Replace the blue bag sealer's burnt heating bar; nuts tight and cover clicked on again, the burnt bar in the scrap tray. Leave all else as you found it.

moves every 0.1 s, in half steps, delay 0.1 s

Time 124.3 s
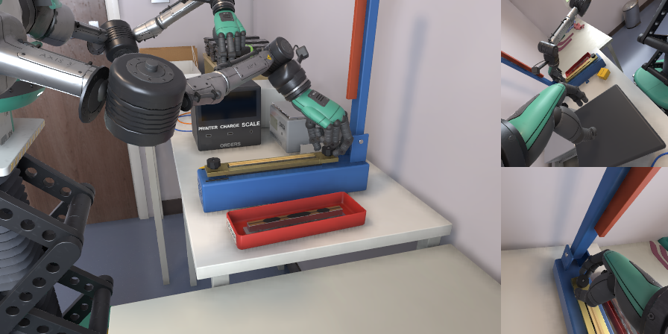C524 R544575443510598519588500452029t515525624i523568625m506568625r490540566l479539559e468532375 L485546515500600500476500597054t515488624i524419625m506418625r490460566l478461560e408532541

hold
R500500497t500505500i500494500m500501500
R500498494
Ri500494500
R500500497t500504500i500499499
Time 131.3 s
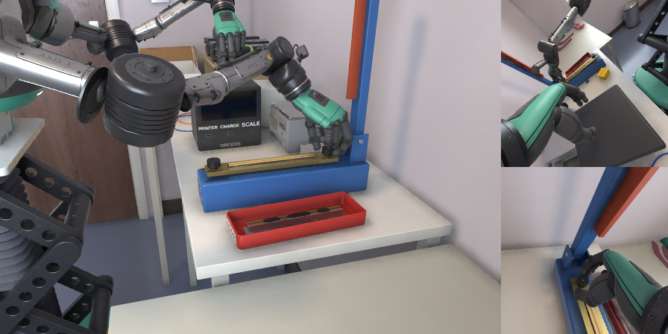C524 R544575443510598519588500453029t515525624i524569625m506569625r490540566l479539559e468532375 L485546515500600500476500597054t515488624i524419625m506418625r490460566l478461560e408532541

Rt500502500i500498500m500498500
R500498497t500504500i500496500m500496500
R500498497500502500500t500504500m500496500
Rt500504500i500496500m500501500
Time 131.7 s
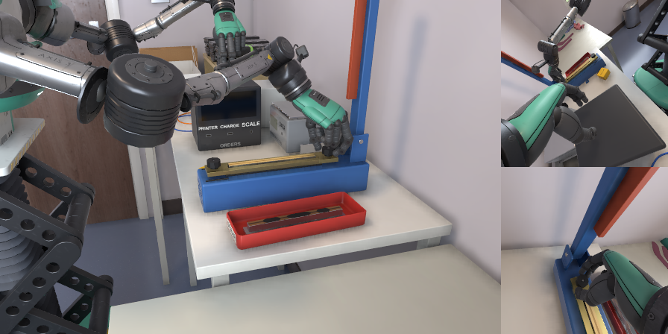C524 R544575443510598519588500453025t515527624i524567625m506567625r490540566l479539559e468531375 L485546515500600500476500597054t515488624i524419625m506418625r490460566l478461560e408532541

Rt500504500i500501500
Rt501511497i499495499m500494498r500500499l500500499
R500500500500502500500t502522492i498488496m499487495r500500497l500500497
R500500500500512500500t503528489i498484495m499485494l501500497
R500500500500522500500r500500497
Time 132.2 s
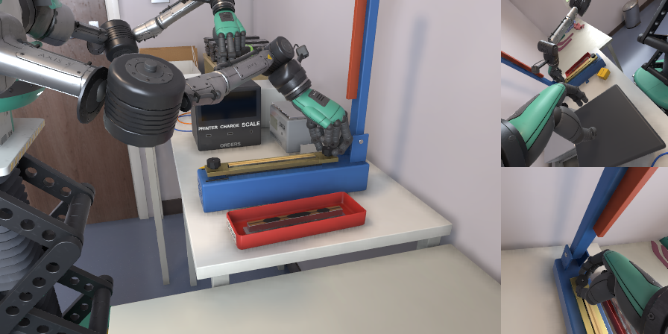C524 R544575443510598519588500452020t515530624i523566625m506566625r490540565l479539558e468532375 L485546515500600500476500597054t515488624i524419625m506418625r490460566l478461560e408532541

R499498499500528500500t505529487i498483494m500485494r500500497l501501498
R499498499500530500500t506531486m500484494l501500498
R499500499500530500500t507531486i497483494r500500497l500500498
R499498499500530500500t509531487m498483493r500500497l500500498
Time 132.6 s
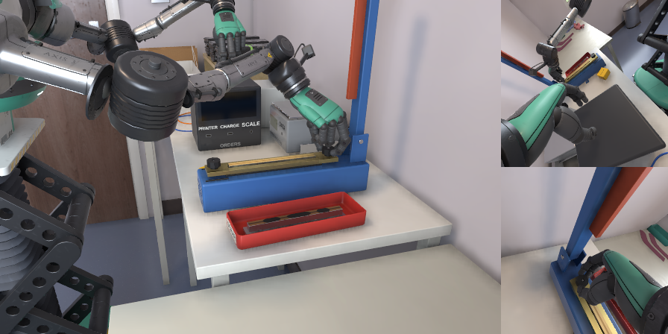C524 R544575443513598517577500437018t512532623i525564625m507566625r490540561l479540555e468531381 L485546515500600500476500597054t515488624i524419625m506418625r490460566l478461560e408532541

R499498499499530501500
R499500499499530501500r500501497l500501498
R497500497500528500500
R497498497500528500500t511531486l500501498
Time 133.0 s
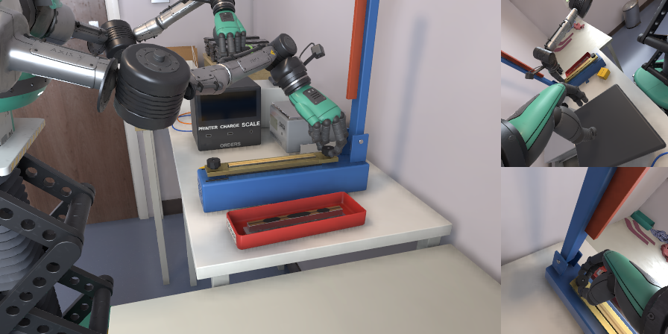C524 R544575443517598513560501420018t511532623i524564625m505565625r490541558l479540553e467530391 L485546515500600500476500597054t515488624i524419625m506418625r490460566l478461560e408532541

R497498497500522500500
R497498497499516499500t512531486r499501499l500501499
R497498497499512499500
R499498496500510500500
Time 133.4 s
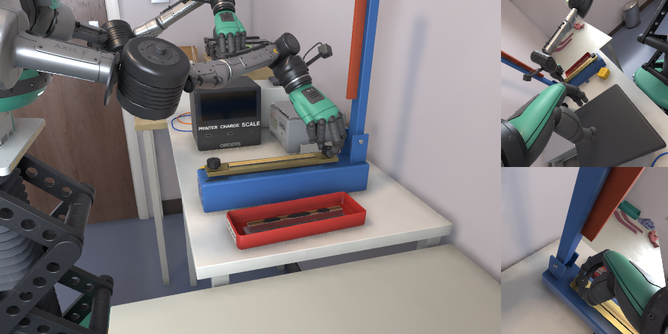C524 R544575443519598511549501413018t511532623i524564625m505565625r490541557l478541551e466528395 L485546515500600500476500597054t515488624i524419625m506418625r490460566l478461560e408532541

R500498497501510501500r500502499
R500498497500510500500
R499498496500508500500
hold
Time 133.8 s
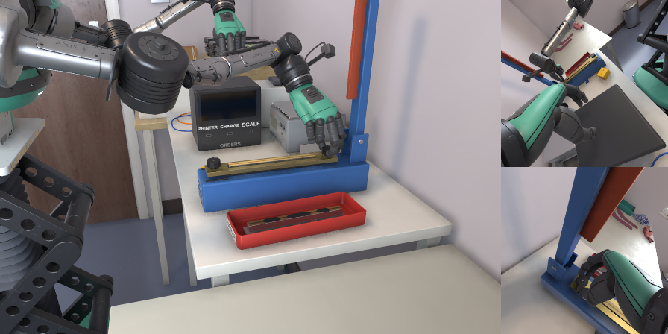C524 R544575443519598510543501410018t512531623i524564625m505565625r490543556l478542551e465527398 L485546515500600500476500597054t515488624i524419625m506418625r490460566l478461560e408532541

hold
R499500496t506517495i498491497m500491497
Rt499500500i500499500m500499500
Rt500499500i500501500m500501500
Rt500499500i500502500m500502500
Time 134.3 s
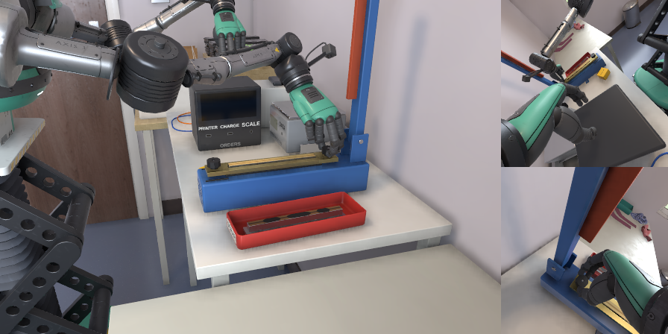C524 R544575443519598510542501409021t512528624i525564625m505565625r490543556l478542551e465527399 L485546515500600500476500597054t515488624i524419625m506418625r490460566l478461560e408532541

R500498500t501499500i500503500m500503500
R500494500t500499500i500503500m500503500
R496480499500496500500t502494500i500505500m500505500r500498504l500499503
R489466497497488500500t503493500i499504500m501503500r500499503e513494467
